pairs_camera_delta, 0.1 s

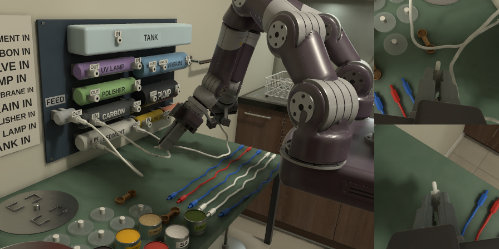R 116 -17 1361, -11 50 86, 98 -10 18, 11. L -63 54 1042, -65 76 3, -35 -33 88, 11. Base. Camera 1398, 6 -95 -32

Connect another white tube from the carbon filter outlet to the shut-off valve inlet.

R: position x=-37 y=-3 z=-9 rotation rx=+0.8 ry=-8.8 rz=-3.7 grip=-11 | L: position x=-15 y=-19 z=+8 rotation rx=-0.4 ry=+7.4 rz=+3.0 grip=-11 | base forward=+0 left=+0 turn_left=+0.0
